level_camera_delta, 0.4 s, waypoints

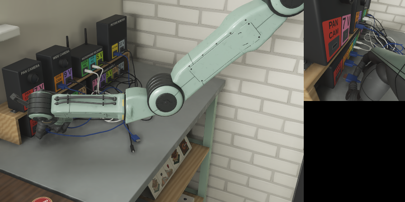R -339 688 1078, -38 90 23, 47 -2 88, 7, tips 24 37 129, 24 72 131, 8 54 74, -14 52 67. Base. Camera 707, 1 46 89, 100 -2 0

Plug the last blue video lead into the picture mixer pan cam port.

R488500506499499499493t501514494i502487493m500500501r500499501 B500500500
